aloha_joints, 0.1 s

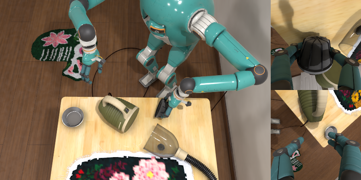R joints 112 34 -48 81 77 -96 55, 591 35 229, 23 25 -94, 95 16 27, 66, tips 0 -42 146, 12 41 146, -12 41 146. L joints 5 92 16 130 81 -64 -107, 420 348 62, 33 -17 -93, 84 50 21, 64, tips 0 41 145, 12 -36 146, -12 -43 146. Torso joints 372. Camera 878 610 1354, -30 -31 -90, -72 70 0
[0.092, 1.597, 0.288, 2.269, 1.405, -1.114, -1.874, 0.51, 0.000, 0.041, 0.145, 0.012, -0.036, 0.146, -0.012, -0.043, 0.146, 1.958, 0.602, -0.838, 1.405, 1.345, -1.682, 0.966, 0.53, 0.000, -0.042, 0.146, 0.012, 0.041, 0.146, -0.012, 0.041, 0.146, 0.372]

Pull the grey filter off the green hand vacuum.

[-0.005, 1.498, 0.374, 2.268, 1.395, -1.123, -1.893, 0.39, 0.000, 0.009, 0.137, 0.012, -0.010, 0.141, -0.012, -0.017, 0.142, 1.910, 0.734, -0.822, 1.568, 1.332, -1.728, 0.980, 0.53, 0.000, -0.043, 0.145, 0.012, 0.040, 0.146, -0.012, 0.041, 0.146, 0.372]
